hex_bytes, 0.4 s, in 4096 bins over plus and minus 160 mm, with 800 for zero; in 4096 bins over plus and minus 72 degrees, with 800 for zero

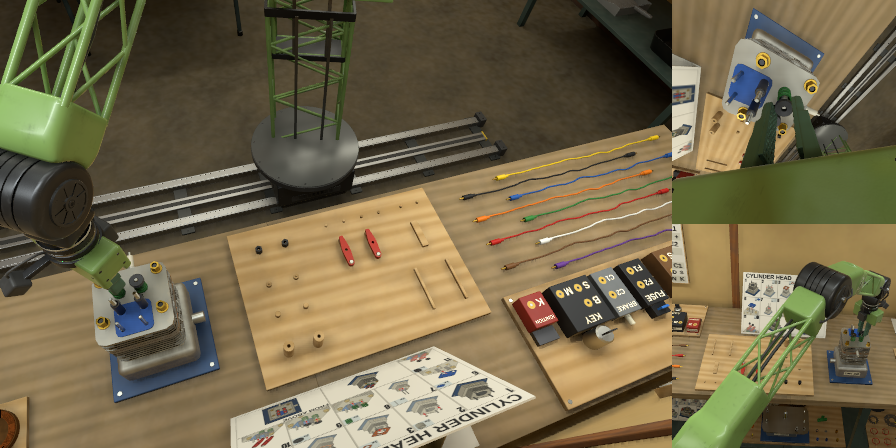R -292 637 269, 0 100 0, -88 0 47, 21. Base. Camera 864, 8 85 53, 100 -9 0

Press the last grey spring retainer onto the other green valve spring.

8027FF8AB800800800FFF800800800
